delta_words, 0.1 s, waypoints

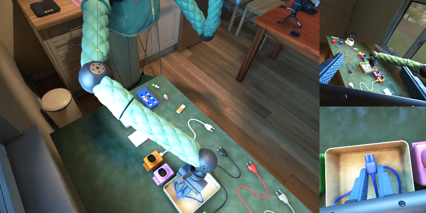R 100 869 201, -33 89 -31, -69 -1 72, 19. L 308 409 931, -2 7 -100, -97 -24 0, 110. Camera 914, 1 80 60, 100 -1 0

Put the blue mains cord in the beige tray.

R down 12 near 1 tipaway 0 close 10 L away 1 tipaway 0
